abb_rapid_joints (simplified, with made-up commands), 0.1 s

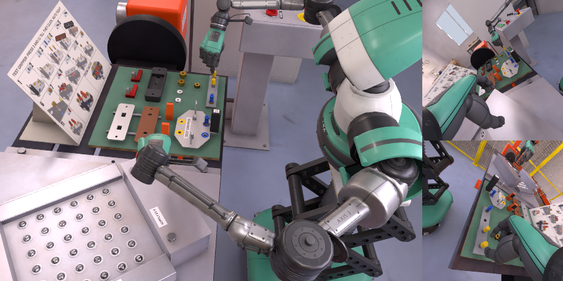R joints 69 91 -65 90 127 -75 -80, 430 -444 79, -1 0 -100, 30 95 0, 14, tips 15 26 124, 15 68 126, 7 44 74, -10 40 66, -21 39 60. L joints 100 48 -84 81 130 -68 -60, 560 117 179, 1 -21 -98, -4 98 -21, 67, tips 15 -6 125, 24 -88 126, 6 -88 125, -10 -40 66, -21 -39 59. Torso joints 200. Base. Camera 480 752 951, -4 -68 -73, -100 -2 7
T_ROB_R: MoveAbsJ [69.1,90.5,-65.3,89.6,126.9,-75.1,-80.0], v10, fine, tool0;
T_ROB_R: g_MoveTo 14.3;
T_ROB_R: Set_thumb [15.1,26.5,124.4];
T_ROB_R: Set_index [15.5,68.0,125.7];
T_ROB_R: Set_middle [6.6,43.5,74.3];
T_ROB_R: Set_ring [-10.0,39.9,66.0];
T_ROB_R: Set_little [-21.0,39.0,59.7];
T_ROB_L: MoveAbsJ [99.9,47.5,-83.8,81.3,129.9,-67.6,-60.2], v10, fine, tool0;
T_ROB_L: g_MoveTo 67.2;
T_ROB_L: Set_thumb [15.2,-5.7,124.6];
T_ROB_L: Set_index [23.9,-88.2,125.6];
T_ROB_L: Set_middle [5.9,-87.6,125.3];
T_ROB_L: Set_ring [-9.6,-40.3,65.7];
T_ROB_L: Set_little [-21.3,-38.7,59.5];
Set_torso [199.6];
Set_base [0.0,0.0,0.0];

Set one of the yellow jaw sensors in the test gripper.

T_ROB_R: MoveAbsJ [67.8,90.2,-66.2,89.4,127.1,-73.3,-81.3], v80, fine, tool0;
T_ROB_R: g_MoveTo 13.3;
T_ROB_R: Set_thumb [15.2,27.9,124.4];
T_ROB_R: Set_index [15.4,65.9,125.7];
T_ROB_R: Set_middle [6.6,43.5,74.4];
T_ROB_R: Set_ring [-10.1,39.9,65.1];
T_ROB_R: Set_little [-21.1,38.9,59.0];
T_ROB_L: g_MoveTo 67.6;
T_ROB_L: Set_thumb [15.3,-5.8,124.6];
T_ROB_L: Set_index [23.8,-88.4,125.6];
T_ROB_L: Set_middle [5.9,-87.8,125.3];
T_ROB_L: Set_ring [-9.7,-40.4,65.4];
T_ROB_L: Set_little [-20.9,-38.7,58.9];
Set_base [-0.1,0.0,0.0];
